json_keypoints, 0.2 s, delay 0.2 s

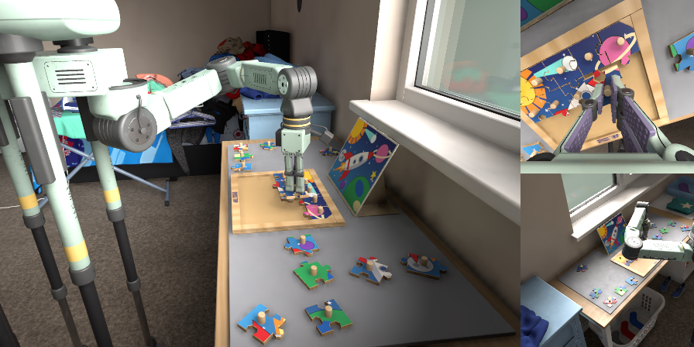R 631 -74 84, 1 -1 -100, -43 -91 0, 10. Base. Camera 472 -826 452, 9 91 -41, 99 -11 -3
{"arm": {"points": [630.0, -72.7, 203.6, 637.1, -60.2, 83.6, 624.6, -86.9, 83.7]}, "base": [0.0, 0.0, 0.000]}

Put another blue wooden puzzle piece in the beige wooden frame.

{"arm": {"points": [628.3, -62.4, 177.2, 634.3, -50.3, 57.2, 622.0, -74.2, 57.2]}, "base": [0.1, 0.1, 0.000]}
